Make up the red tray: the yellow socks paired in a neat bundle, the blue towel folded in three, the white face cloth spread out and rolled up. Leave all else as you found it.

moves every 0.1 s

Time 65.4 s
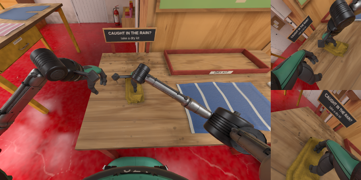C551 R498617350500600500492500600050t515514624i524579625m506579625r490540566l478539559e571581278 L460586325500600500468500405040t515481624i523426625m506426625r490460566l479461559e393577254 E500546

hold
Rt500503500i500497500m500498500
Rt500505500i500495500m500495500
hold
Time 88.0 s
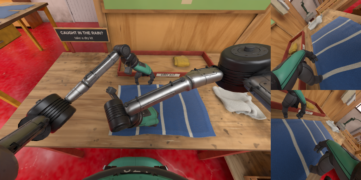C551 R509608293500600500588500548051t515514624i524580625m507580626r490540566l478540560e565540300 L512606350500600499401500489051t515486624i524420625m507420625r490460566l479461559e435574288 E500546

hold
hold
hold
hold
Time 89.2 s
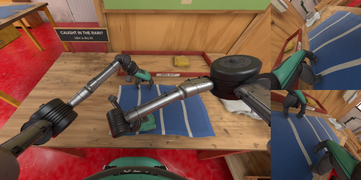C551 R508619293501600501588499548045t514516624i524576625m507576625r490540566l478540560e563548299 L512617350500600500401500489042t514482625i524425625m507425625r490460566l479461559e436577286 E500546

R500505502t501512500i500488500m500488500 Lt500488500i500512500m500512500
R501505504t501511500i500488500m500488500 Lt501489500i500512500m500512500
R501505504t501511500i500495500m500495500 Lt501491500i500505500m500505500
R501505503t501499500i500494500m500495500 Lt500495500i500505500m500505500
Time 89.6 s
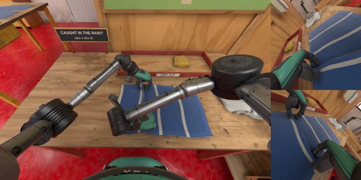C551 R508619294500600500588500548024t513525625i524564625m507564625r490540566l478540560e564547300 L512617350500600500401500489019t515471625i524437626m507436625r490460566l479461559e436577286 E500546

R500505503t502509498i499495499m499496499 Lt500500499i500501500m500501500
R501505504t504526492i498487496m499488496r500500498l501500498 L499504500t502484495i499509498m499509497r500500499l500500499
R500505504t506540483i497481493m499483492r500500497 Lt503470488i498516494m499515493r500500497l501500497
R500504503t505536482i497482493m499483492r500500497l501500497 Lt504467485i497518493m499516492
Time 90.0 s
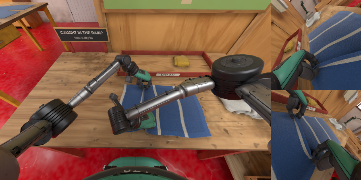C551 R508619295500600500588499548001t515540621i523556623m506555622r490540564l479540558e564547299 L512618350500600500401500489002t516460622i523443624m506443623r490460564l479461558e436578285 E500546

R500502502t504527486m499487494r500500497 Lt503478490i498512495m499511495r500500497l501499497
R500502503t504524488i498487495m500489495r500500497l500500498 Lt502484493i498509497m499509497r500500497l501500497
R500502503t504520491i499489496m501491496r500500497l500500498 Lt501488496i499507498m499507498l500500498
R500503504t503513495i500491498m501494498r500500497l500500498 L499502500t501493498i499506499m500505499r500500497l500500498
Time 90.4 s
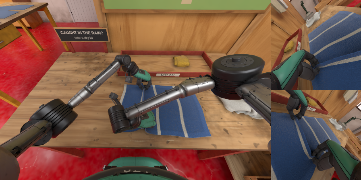C551 R509619296501600500588499548000t515540621i523555624m505555623r490540561l479540555e564547299 L512618350500600500401500489002t516460622i523443624m506443624r490460561l479461555e436578286 E500546

R500503504t501508498i500494499m500496499r500500497l500501498 Lt500496499i500504499m500504499l500500498
R500503504t501505499i500496499m501497500l500501498 Lt500498500m500503500r500499497l500499498
Rt501509498i499495499m500496499r500501498l500501498 Lt500494499i500504499m499504499
Rt503521491i498489496m500490495 Lt502481492i498510496m499510495r499498499l500499500
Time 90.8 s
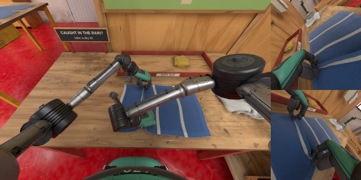C551 R509619297501600501588499548001t515538623i523554624m506554624r491540558l478541552e564547299 L512617350500600500401500489003t516461623i524444625m506444625r490459558l479460552e436578286 E500546

Rt505534482i496482492m499484491r499502500 Lt504468483i496517492m499517491l500499500
Rt505535480i496481491m499483490r499502499l500501499 Lt505465480i496520491m499519490r500499499l500499499
Rt505535480 Lm500518490r500499499
Rt505536480m499483491
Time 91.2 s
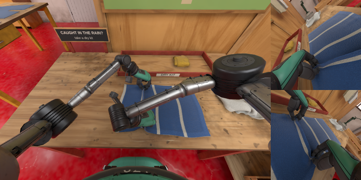C551 R508619297500600501588499548000t515539622i523553624m505553623r490542557l478542551e564547299 L512617350500600500401500489000t516460623i523444625m506445624r490458557l478459552e436578285 E500546

Rr500501499 Lt505465480i497521491m500518490r500499499
Ri496481491 Lt505464479
Ri496480491m499482490 Li496521490m498519489
Rt505536479 Lt504463479i495521490m498519489
R500500500t506537479i496479490e500496501 L499500500
R500481504m499482490e499474505 L499481505
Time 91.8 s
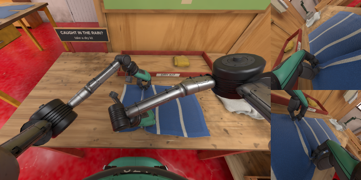C551 R509619297500600501588499548000t515539623i522553625m506552624r490543556l478542551e564546299 L512617350500600500401500489000t517460623i525445625m506446625r490457556l478459551e436577285 E500546

R500460509499500501500e499450507 L499460510
R500446511m499482489e499435504 L500445512t504462478m498520488
R501444511e501433498 L499445511500499500500
R502444512500498500500e503432491 L498444512500497500500
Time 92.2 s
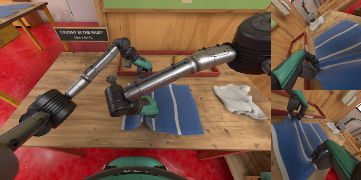C552 R509600301500600500588500548000t515539623i523553625m506552624r490543556l478542551e564522300 L512598354500600500401500488000t517461623i525445625m506446625r490457556l478459551e437570291 E500546

R504445514500495500500e506434484 L496446513500495500500
R507446516500493500500m499482489e511436477 L493447514500493500500
R510448517500491500500e518452476 L490450513500490500500
R513450518500488500500e528470478 L488450514500487500500
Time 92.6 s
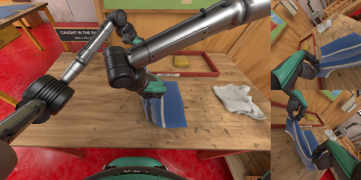C552 R512578308500600500583500556000t515539623i523553625m506552624r490543556l478542551e569498292 L509577359500600500402500479000t517461623i525445625m506446625r490457556l478459551e437560296 E500546

R515450520500486500500t505538478 L486449515500485500500
R517451522500485499500 L485452514500484500500
R517453522501484499500 L484454514501484500500
R516456523502484499500 L484456513501484500500i493521490
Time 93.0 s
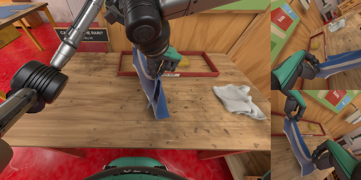C551 R518558316500600500570500572000t516539623i523553625m505552624r490543556l478542551e583492284 L503557365501600500409501458000t517461623i525445625m506446625r490457556l478459551e436550300 E500546

R516459524503484499500e526494480 L485459511502483499500
R516463525503484498500t505538478 L486463509502483498500e490481503
R515466526504484498500 L486467508503483497500e488484502
R515470527505484498500 L487470507504482497500
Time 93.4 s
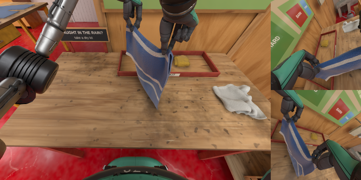C552 R525542327501600504551496586000t516539623i523553625m505551624r490543556l478542551e593490276 L497541369503600503422504437000t516461623i526446625m506446625r490457556l478459551e433542301 E500546

R515473528506483497500m499482489 L488473505505482496500
R515476528507483497500 L488476504505482496500
R514478529508483498500 L488478504505482496500
R514480531508484498500i495478489 L489480504506483496500
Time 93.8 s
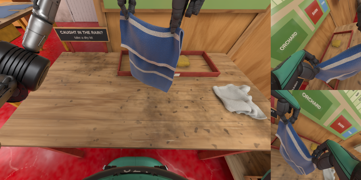C552 R531532339503599513529487595000t517539623i523553625m506551624r490543556l478542551e600494272 L492530372507599511442513420000t516461623i526446625m506446625r490457556l478459551e429540301 E500546

R513483532509484498500 L490483505507483496500
R511486534509484498500t504538478 L492487507508484497500
R510489536510485499500 L493490508509484497500
R509492538511485500500 L494493509510484497500
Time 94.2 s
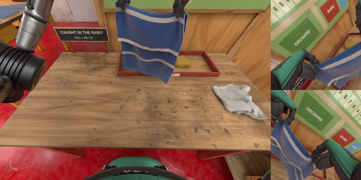C552 R536526354501597525507475597000t518539623i524553625m506550624r490543556l478542551e605499271 L488524375508597524463525411000t516460623i526446625m506445625r490457556l478459551e427540300 E500546

R507495540512485501500 L495496511510484497500
R507498541512486501500i494478489e505513503 L497498512511485497500
R506500543513486501500t503538478e502510504 L497500513512485498500
R505500543513486501500e500512507 L497501512512485498500
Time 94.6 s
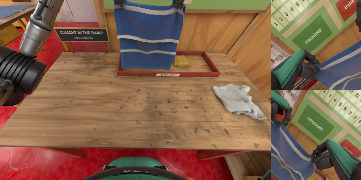C551 R538525371494592539487460591000t518540623i524554626m506550624r490543556l478542551e607504272 L487523380505591540485541410000t515460623i526446625m506445625r490457556l478459551e426543300 E500546

R505501540512487501500e499515509 L498502511511486498500
R503501526508492501500e498509507 L499500507507491498500t506462478
R501501510 L500499503
R498499500501499501500 Li493521490m498521487
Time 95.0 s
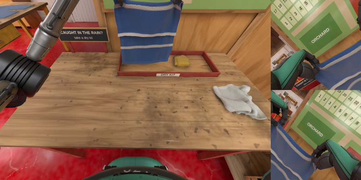C552 R540525383487587548477450584000t518540623i524554626m506550624r490543556l478542551e606508274 L486524384502587550498550413000t515460623i526446625m506445626r490457556l478459551e427544299 E500546

hold
hold
R500500500
hold
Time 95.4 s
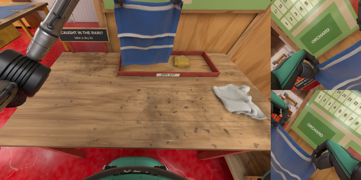C551 R539525383487587548477450583000t518540623i524554626m506550624r490543556l478542551e606508275 L486523384502587550498550413000t515460623i524446626m506445626r490457556l478459551e427544300 E500546

R500500500 L500500500
R499500500
hold
hold
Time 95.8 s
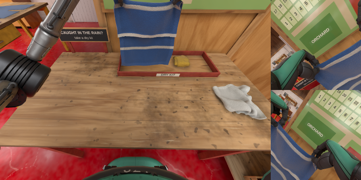C551 R539525383487587548477450583000t518540623i524554626m506550624r490543556l478542551e606508275 L486523384502587550498550413000t515460623i524446626m506445626r490457556l478459551e427544300 E500546

R500500499
hold
hold
hold
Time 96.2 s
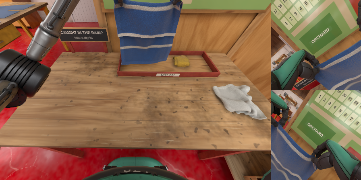C551 R539525383487587548477450583000t518540623i524554626m506550624r490543556l478542551e606508275 L486524384502587550498550413000t515460623i524446626m506445626r490457556l478459551e427544300 E500546

hold
hold
hold
hold
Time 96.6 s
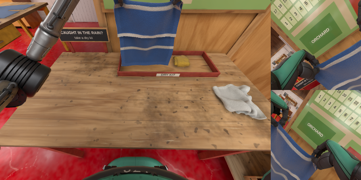C551 R539525383487587548477450583000t518540623i524554626m506550624r490543556l478542551e606508275 L486524384502587550498550413000t515460623i524446626m506445626r490457556l478459551e427544300 E500546

hold
hold
hold
hold
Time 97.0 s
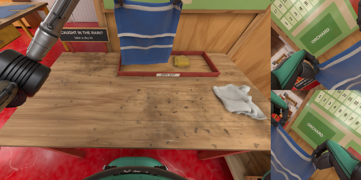C551 R539525383487587548477450583000t518540623i524554626m506550624r490543556l478542551e606508275 L486524384502587550498550413000t515460623i524446626m506445626r490457556l478459551e427544300 E500546

hold
hold
hold
hold
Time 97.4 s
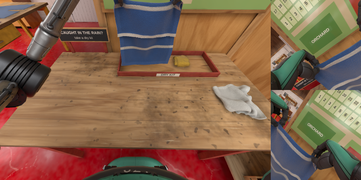C551 R539525383487587548477450583000t518540623i524554626m506550624r490543556l478542551e606508275 L486524384502587550498550413000t515460623i524446626m506445626r490457556l478459551e427544300 E500546

hold
hold
hold
hold
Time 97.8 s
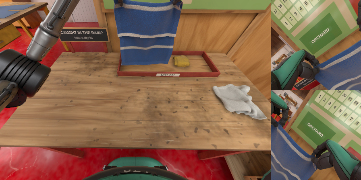C551 R539525383487587548477450583000t518540623i524554626m506550624r490543556l478542551e606508275 L486524384502587550498550413000t515460623i524446626m506445626r490457556l478459551e427544300 E500546

hold
hold
hold
hold
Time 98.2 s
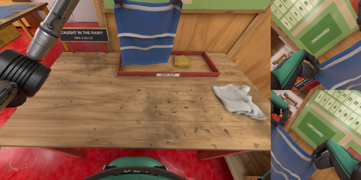C551 R539525383487587548477450583000t518540623i524554626m506550624r490543556l478542551e606508275 L486524384502587550498550413000t515460623i524446626m506445626r490457556l478459551e427544300 E500546

hold
hold
hold
hold
